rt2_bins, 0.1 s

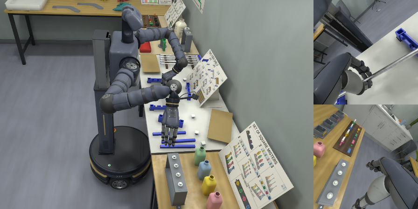R 286 -647 343, 0 0 -100, -10 -100 0, 96, tips 15 -12 123, 21 106 124, 4 106 125, -13 107 122, -28 104 102. L 340 118 87, 3 -1 -100, 99 12 3, 7, tips 15 -34 124, 24 -56 125, 7 -56 126, -10 -41 61, -22 -41 55. Base. Camera 108 -1497 1222, 8 77 -63, 100 -5 8

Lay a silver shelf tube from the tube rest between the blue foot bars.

0 128 128 128 128 128 128 0 128 128 128 128 128 128 128 128 128 128 128 128 128 128 128 127 125 121 130 130 124 255 128 128 128 128 128 128 128 128 128 128 128 128 128 128 128 128 128 128
